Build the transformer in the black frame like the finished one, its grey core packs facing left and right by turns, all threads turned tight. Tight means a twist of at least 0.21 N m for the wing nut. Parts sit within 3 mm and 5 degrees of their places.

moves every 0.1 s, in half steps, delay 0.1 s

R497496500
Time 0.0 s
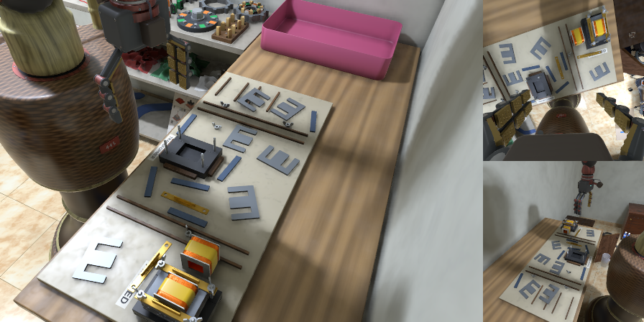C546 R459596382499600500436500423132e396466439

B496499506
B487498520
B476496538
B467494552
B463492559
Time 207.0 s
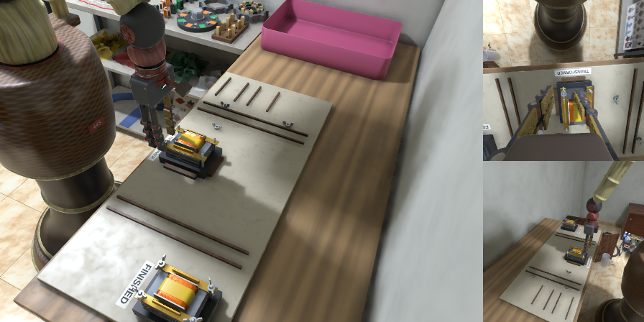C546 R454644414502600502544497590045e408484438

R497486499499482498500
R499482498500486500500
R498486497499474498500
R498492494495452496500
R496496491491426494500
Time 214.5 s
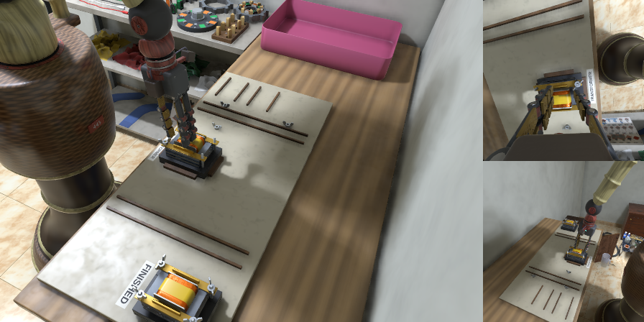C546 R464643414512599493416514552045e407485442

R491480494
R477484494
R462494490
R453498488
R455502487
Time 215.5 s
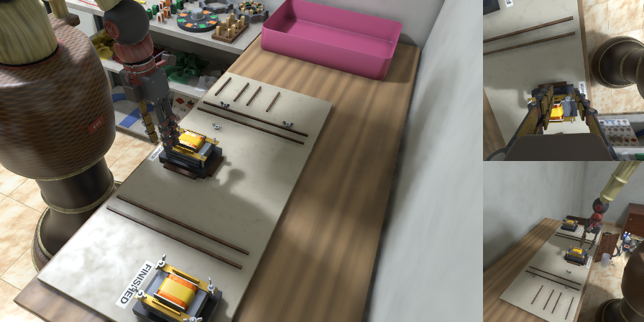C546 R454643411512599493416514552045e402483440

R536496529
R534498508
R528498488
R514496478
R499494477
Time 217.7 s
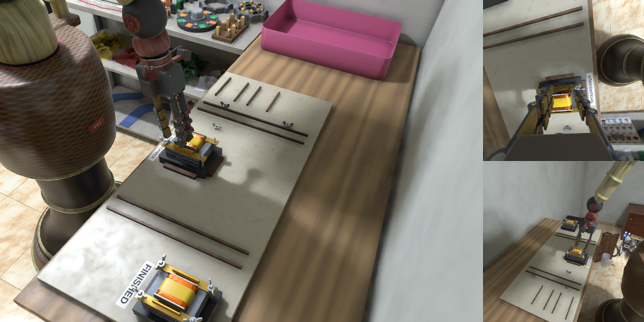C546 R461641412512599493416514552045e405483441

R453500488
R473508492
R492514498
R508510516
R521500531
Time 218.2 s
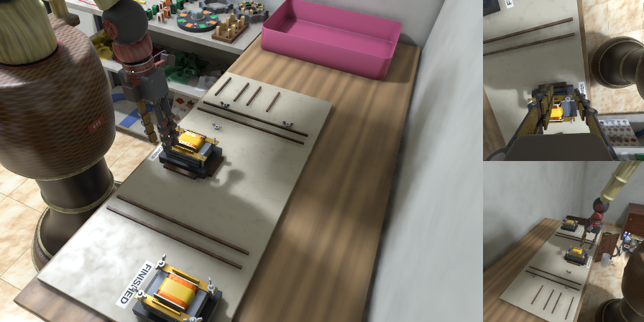C546 R453643410512599493416514553045e402483440

R529496536
R536496529
R536496510
R529496490
R514496478
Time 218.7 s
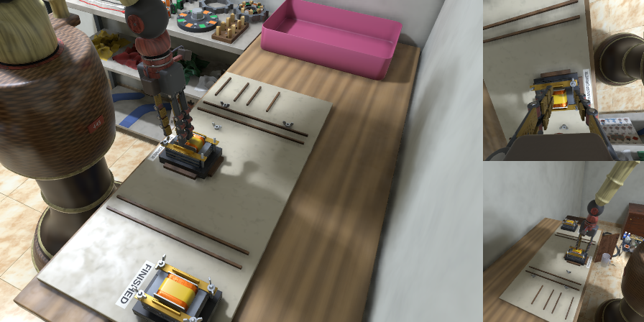C546 R462643416512599492416514552045e406484443

R500496476
R493488483
R494480494
R496484501
hold
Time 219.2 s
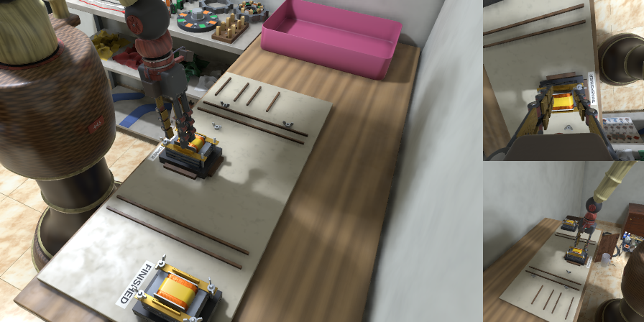C546 R463641412512599493416514552045e406484441

hold
hold
hold
R497496499
R497488499
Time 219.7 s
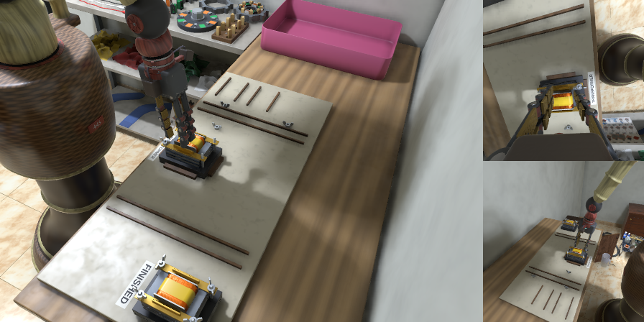C546 R463641412512599493416514552045e406483441

R498476501500498500500
R503472512498490501471
R511476531498476504500
R523484555497456507500
R535492580497436509500
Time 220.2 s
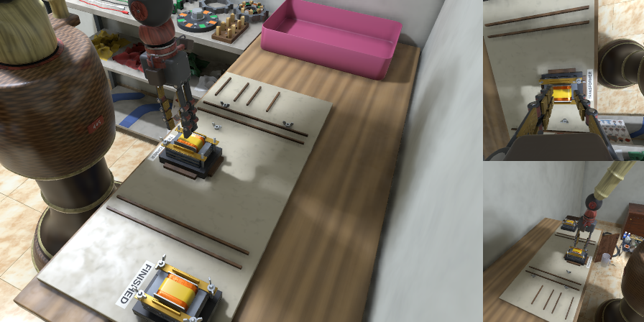C546 R465636417511599493410513541045e403481444

R542498597497424509500
R543498603498418508500
R543496603498416508500
R543496603500416507500
R543496603503418508500
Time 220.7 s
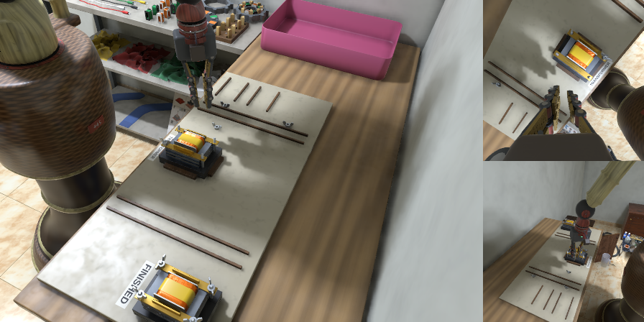C546 R477636443506600495405504470016e410482455

R543496603503418508500
R542498597503422508500
R537500586503430505500
R527512564504446502500
R514534539504466502500
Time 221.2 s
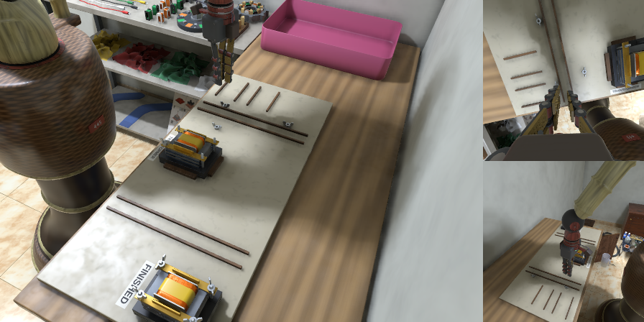C546 R488636468501600498446499416016e419486466

R506552520503482501500
R502560506
R498552501
R496538498
R496520498
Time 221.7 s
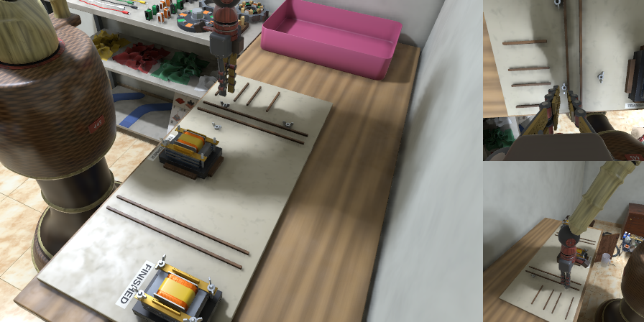C546 R490650472500600500457500410016e429494468

hold
hold
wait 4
R499496498
hold
hold
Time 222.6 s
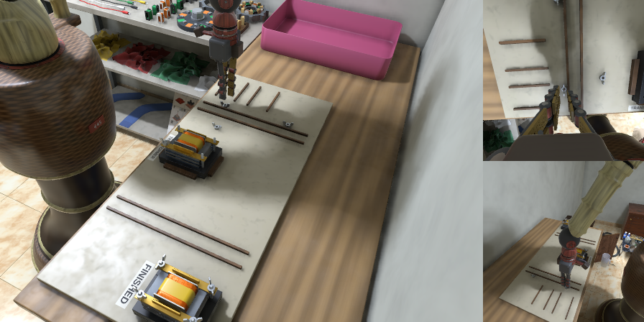C546 R490652472500600500456500410016e431496468

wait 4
R499504498500502500500
R499514498
R496522498502504499500
R496524498
R496520498500502500500
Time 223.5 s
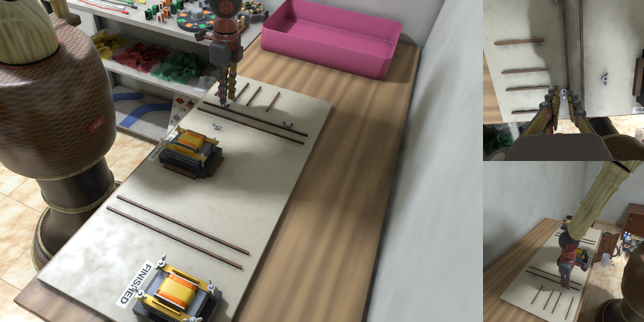C546 R490656472501600500454501411016e433498468

R497512499
hold
R497498499
R497496499500500500484
hold
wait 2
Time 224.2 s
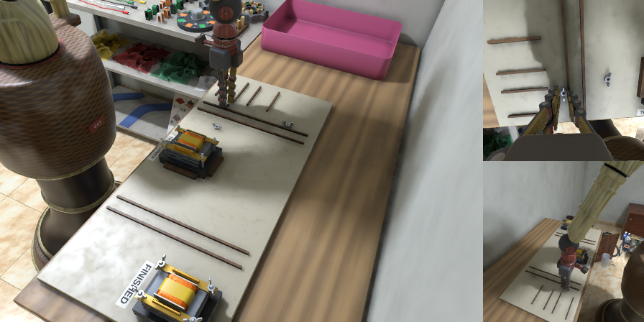C546 R490659472500600500454500411016e435500468

hold
hold
hold
hold
hold
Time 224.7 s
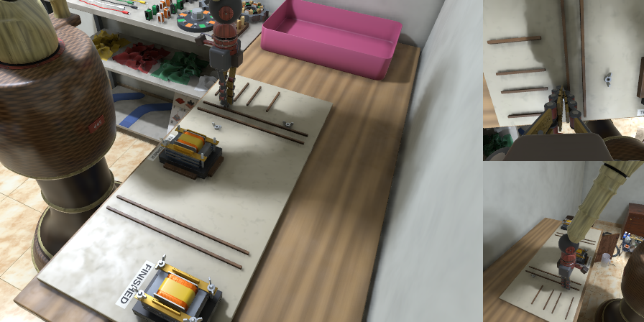C546 R490659472500600500454500411002e435500468

hold
hold
hold
R496484498
R496466498
R497442499
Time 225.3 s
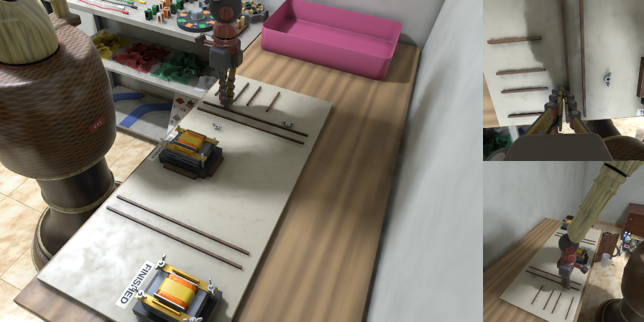C546 R490658472500600500454500411002e434500468

R496428498500498500500
R496428493500494500500
R487440485501486502500
R475464464501468502500
R463484445500448500500
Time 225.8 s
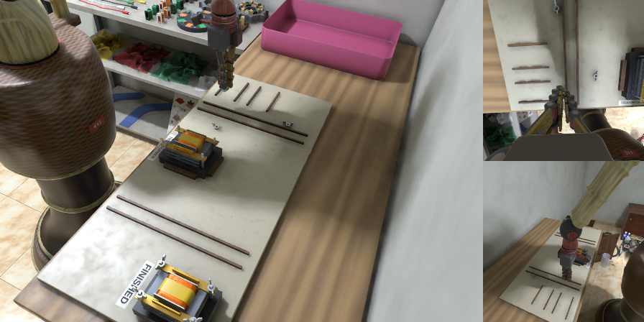C546 R489642470501600500459501409002e424490467

R452494429499432498500
R445496419497420499500
R440498415497416499500
R441498417497416499500
R441498417497416502500
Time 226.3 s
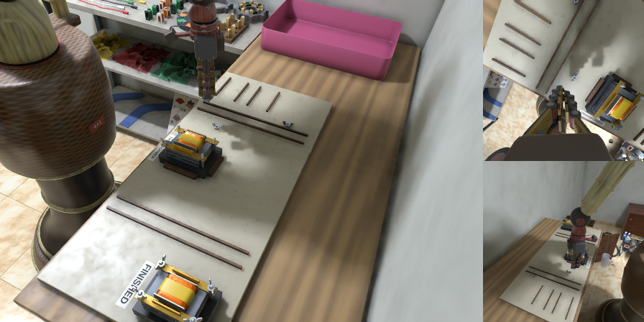C546 R477640452501600501521501402002e416485458

R445498419497420502500
R452498429497430499500
R458498441497442499500
R470498460497460499500
R483496475498476501500
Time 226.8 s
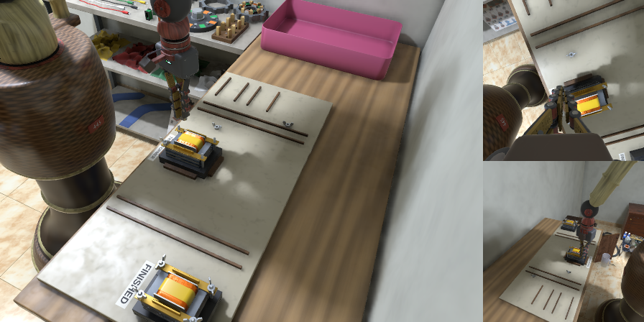C546 R463641432501600501578500437002e409483448

R493496490498488501500
R498498497
hold
hold
R497496499
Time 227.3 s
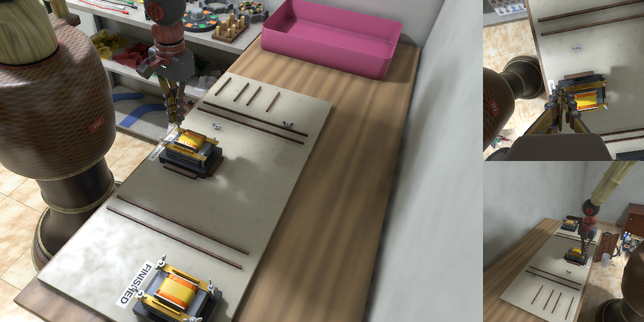C546 R461641429500600500584500446002e408483447

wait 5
R496498498500502500500
R496500498
R497502499
R497504499
R497504499
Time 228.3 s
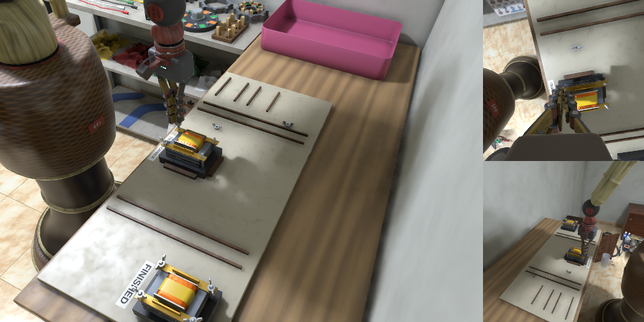C546 R461641429500600500584500445002e409483447

R497502499
R497504499
R497506499
hold
hold
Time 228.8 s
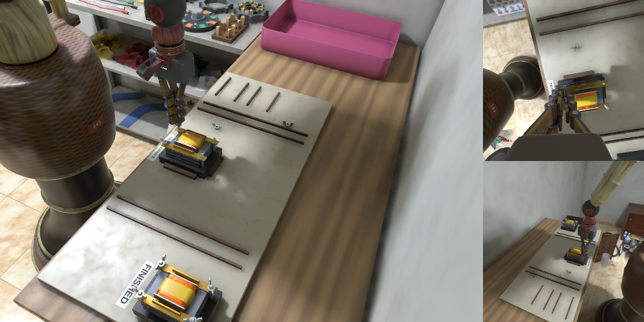C546 R461642429500600500584500445002e409484447

R497504499
R497502499
hold
R497502502
hold
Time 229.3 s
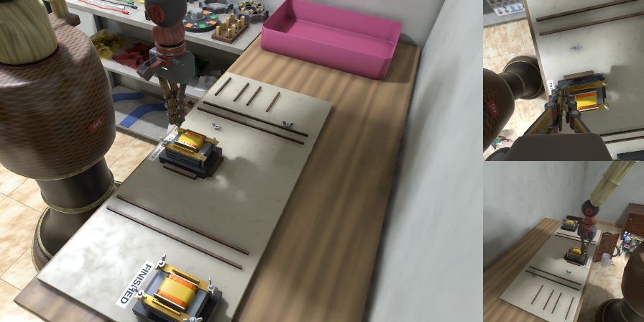C546 R462642429500600500584500445002e409484447

hold
R495502503
R494502502
hold
R493502500
hold
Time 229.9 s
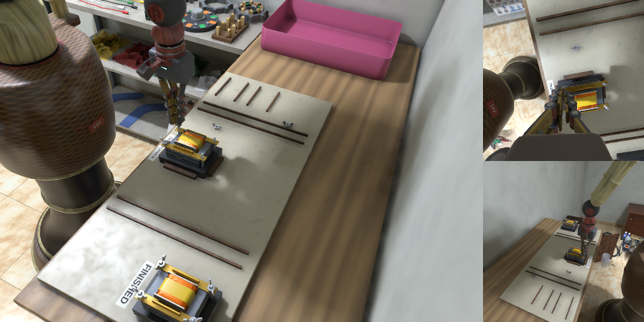C546 R461642429500600500584500445002e409483447

hold
R494502499
R496502498
hold
R497502499
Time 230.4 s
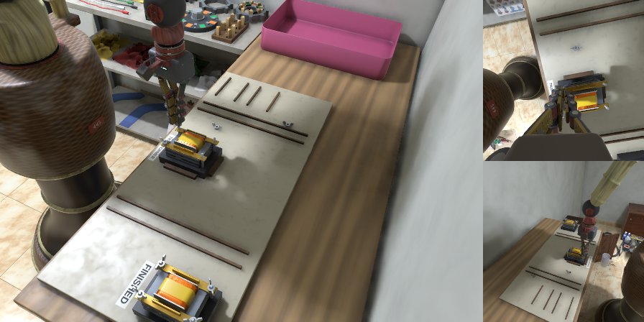C546 R461642429500600500584500445002e409483447

hold
R496504501
hold
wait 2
R497502499
R499502498
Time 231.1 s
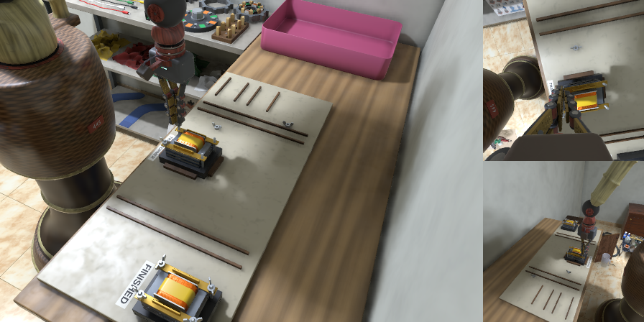C546 R461642429500600500584500445002e409484447

hold
R498502501
R498502504
R496502505
R493502504
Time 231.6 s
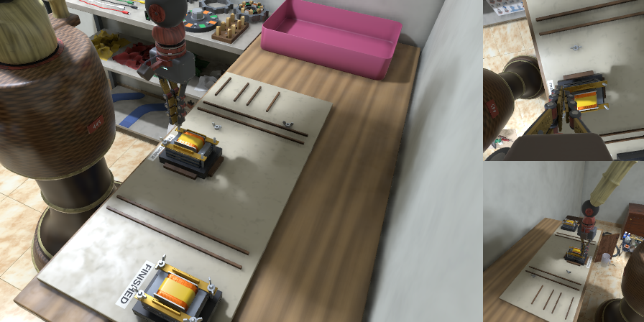C546 R462642429500600500584500445002e410484447

R492502503
R491502501
R492502498
hold
R492502496
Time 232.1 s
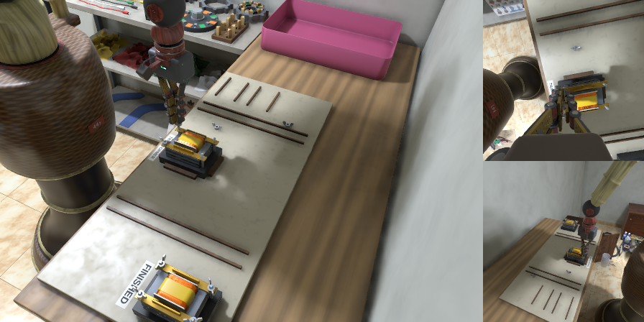C546 R461642429501600500584499445002e409483447

R495502496
R498500497
R502498499
hold
R499498503
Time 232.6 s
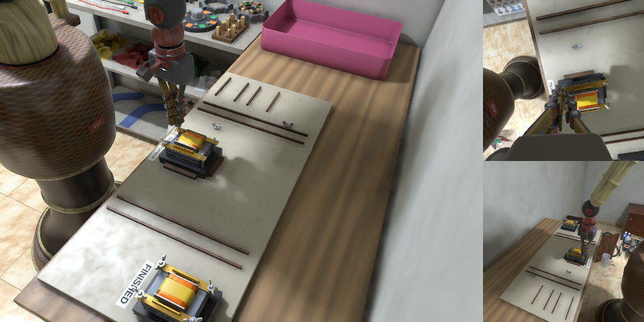C546 R461642428500600500584500445002e410484447

hold
R497498502
hold
hold
R498502501
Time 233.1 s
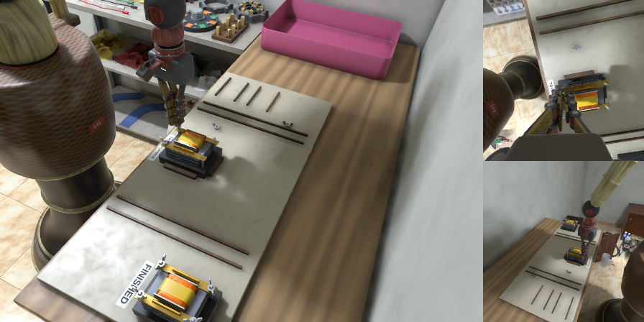C546 R461642429500600500584500445002e409484447

R498506501
R498508501
R498506501
hold
hold
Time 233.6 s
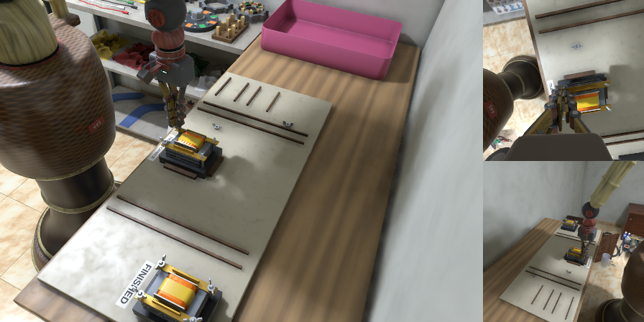C546 R461644429500600500584500446002e411485446

R498500501502512499500
R498500501502526499500
R498498501500550500500
R498498501500572500500
R500498500502586499500
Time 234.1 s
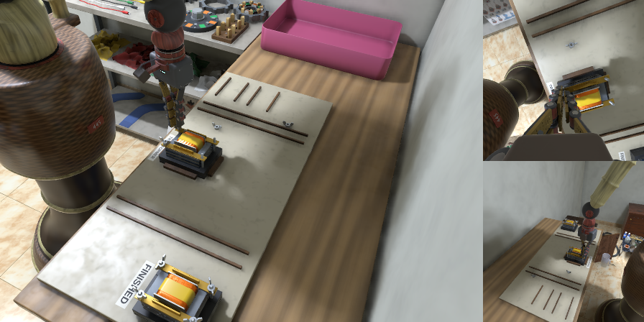C546 R461644429500600500571500430002e411485446

R500498500502594499500
R500498500502598499500
R500498500502598499500
R500498500502596499500
R500498500500592500500
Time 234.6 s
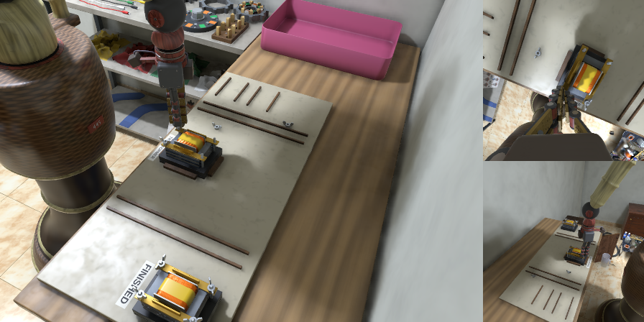C546 R461644429500600500495500400002e411485446

R500498500500580500500
R499498498502564499500
R499498498502546499500
R499498498500528500510
R499498498499514498508
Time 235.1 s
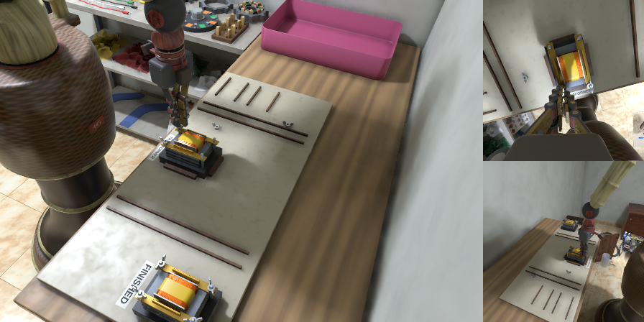C546 R461644429500600501435500424002e411485446

hold
hold
hold
R499498498500500500500
R497496499500500500531
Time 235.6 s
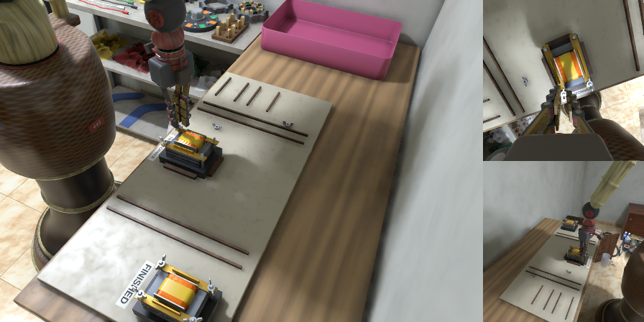C546 R461644429500600500431500428014e411485446

R496488501
R496480501500504500500
R496482498499520498500
R497490495498540497500
R494496492497566495500
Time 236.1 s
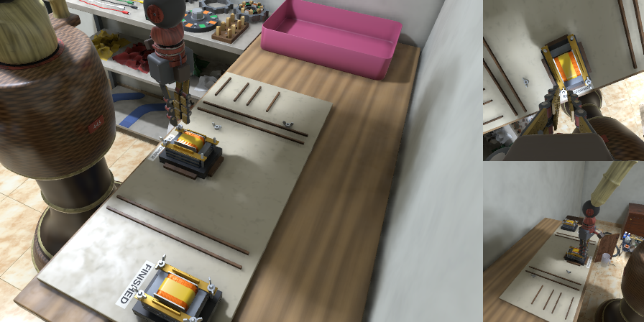C546 R461642429501600500426500432020e409483447

R493496490498588494500
R491496490499598491500
R491494490498602489500
R492494488499604488500
R493494490501602487500
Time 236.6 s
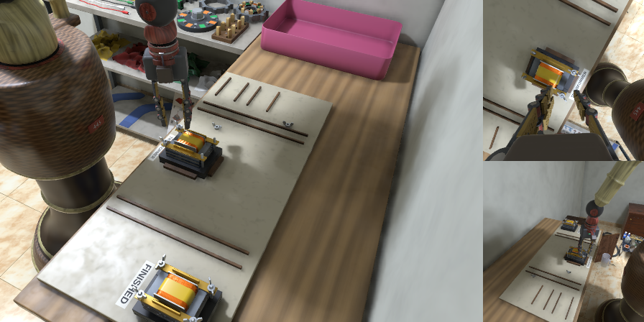C546 R460641426505600495400505505045e406482448

R494496492501588487500
R494496492500572490500
R494496494500550493500
R496496498501530494500
R496504498501514497500
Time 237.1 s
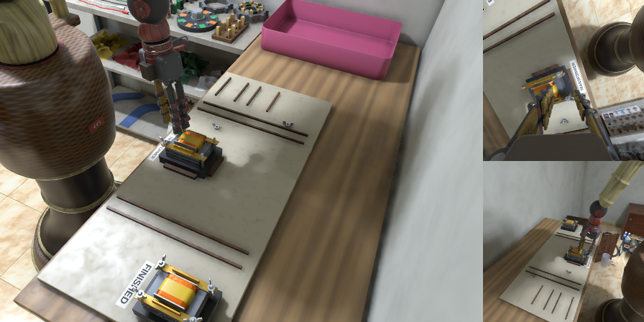C546 R459641424509599490430514570045e402482449

R500510500
R513510513
R528502524500500500500
R537496523
R542496515
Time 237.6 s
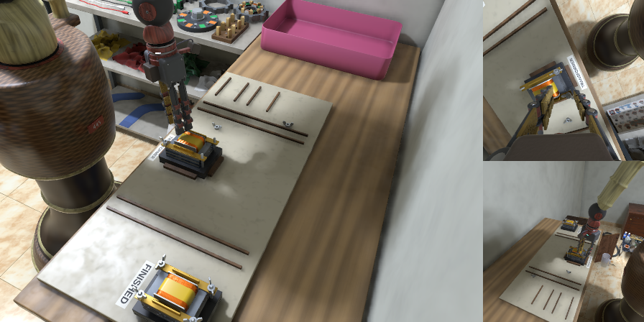C546 R462643427509599489435514575045e405484450

R537496497
R524498479
R505496472
R493494476
R490488485
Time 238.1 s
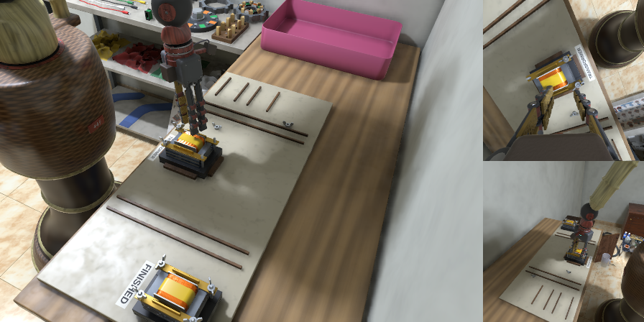C546 R470643425509599490435514575045e409486449

R492480496
R496484501
hold
hold
hold
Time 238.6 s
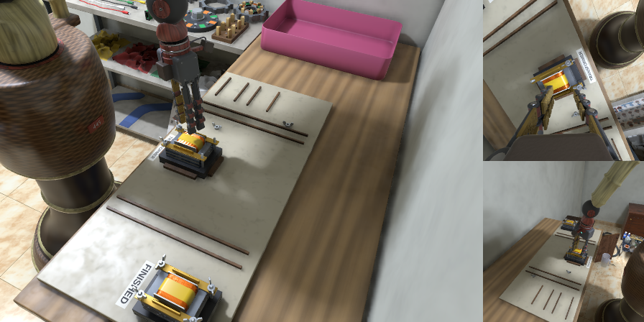C546 R469641424510599490435514575045e407485449

R478496500
R458496502
R448498501
R451500499
R472508497e506498494
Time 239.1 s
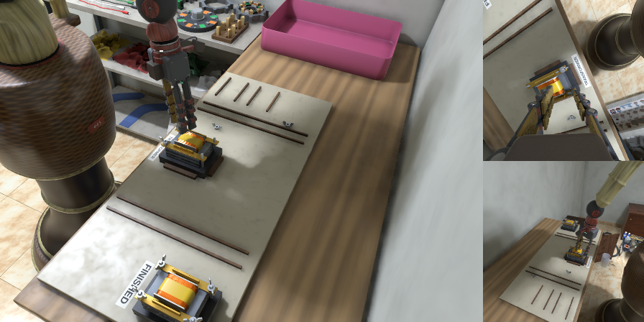C546 R462641424510599490435514575045e403483449

R493514500
R513510513
R528502524
R538494525
R542494515
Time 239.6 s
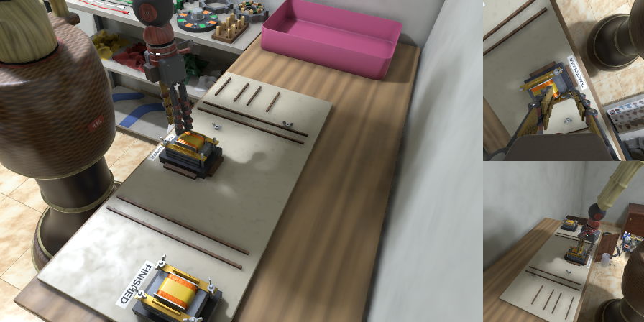C546 R462643426509599489435514575045e405484450

R537496497
R525498480
R506496474
R492494474
R489488483
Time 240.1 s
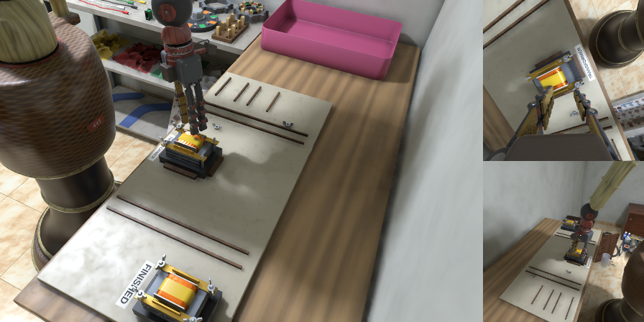C546 R470643426509599490435514575045e410486449

R489480495
R477484501
R461492502
R452498501
R454502500
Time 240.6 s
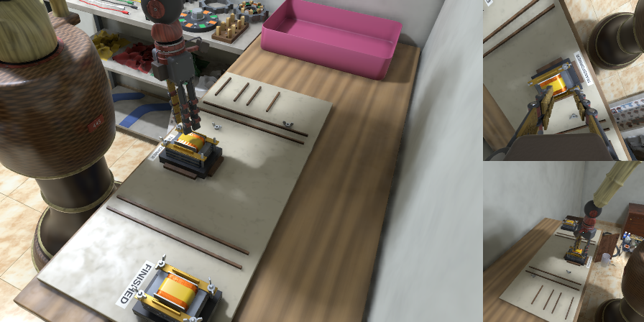C546 R465641424510599490435514575045e405483449

R470508499
R489512502
R513508513
R530502523
R540496524
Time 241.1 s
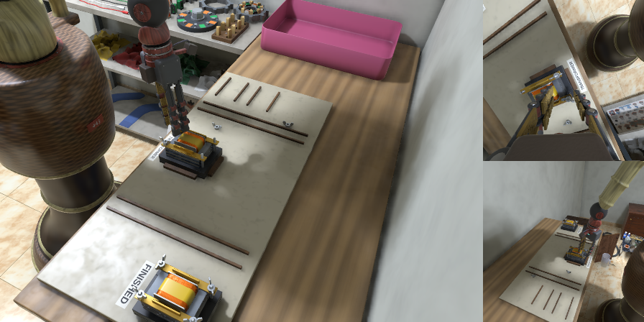C546 R460643425510599490435514575045e404484449

R542496515
R535496495
R523498480
R506496474
R493494476
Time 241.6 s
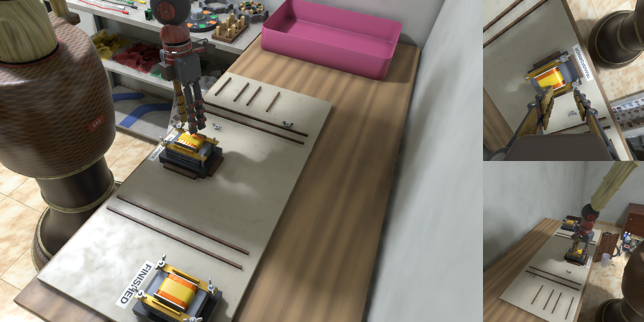C546 R469643427509599489435514575045e410486450

R490488485
R489482495
R477484501
R461492502
R451498502
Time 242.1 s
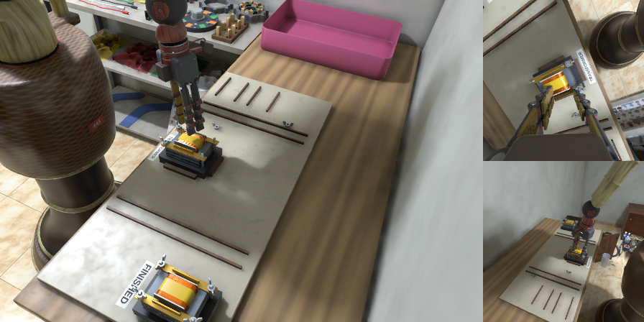C546 R467641424510599490435514575045e407484449

R454502500
R470508499
R491512501
R513508513
R528502524
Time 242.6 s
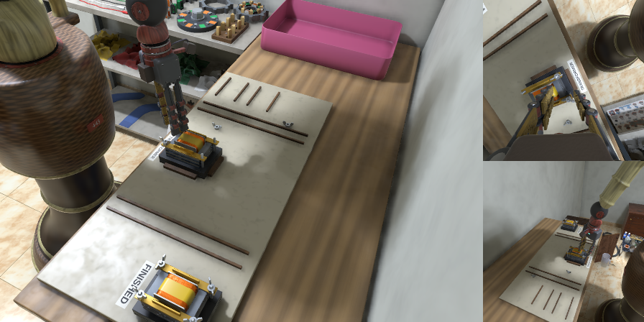C546 R459643424510599490435514575045e403483449

R537496523
R542496515
R537496497
R524496479
R505496472
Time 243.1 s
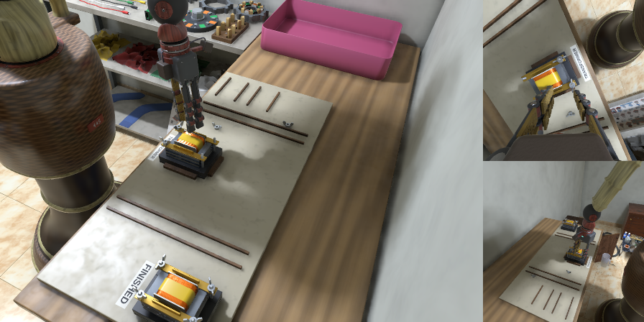C546 R468643428509599489435514575045e409486450

R493494476
R488488486
R494482494
R497484499
hold
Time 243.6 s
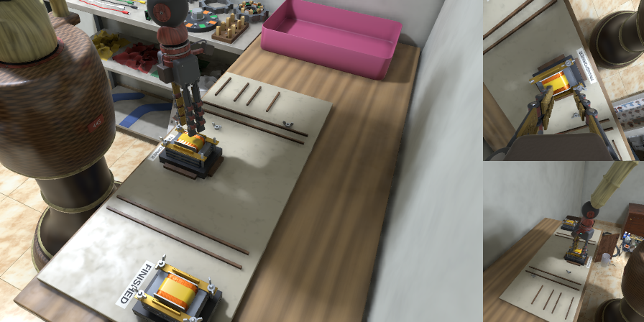C546 R469642424510599490435514575045e408485449

hold
hold
R478498500
R458496502
R448496501
